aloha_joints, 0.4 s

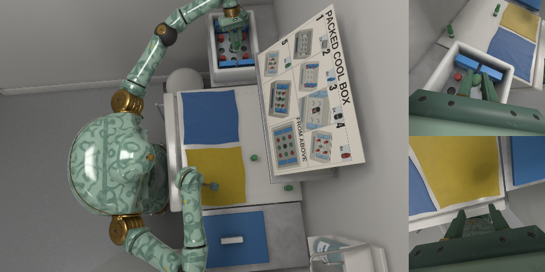R joints 141 31 -86 122 -92 113 -124, 377 -89 152, 0 0 -100, 0 -100 0, 50. L joints 133 59 -100 41 -95 133 -130, 591 479 178, 18 -65 -74, -96 -27 0, 19. Torso joints 152. Base. Camera 423 -138 1277, 1 21 -98, 100 -5 0
[2.318, 1.036, -1.737, 0.721, -1.660, 2.313, -2.265, 0.18, 2.463, 0.540, -1.496, 2.137, -1.602, 1.967, -2.159, 0.45, 0.152, 0.000, 0.000, 0.000]

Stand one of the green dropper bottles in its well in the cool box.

[2.237, 1.089, -1.691, 0.815, -1.603, 2.204, -2.196, 0.00, 2.463, 0.541, -1.496, 2.137, -1.602, 1.967, -2.159, 0.45, 0.152, 0.000, 0.000, 0.000]
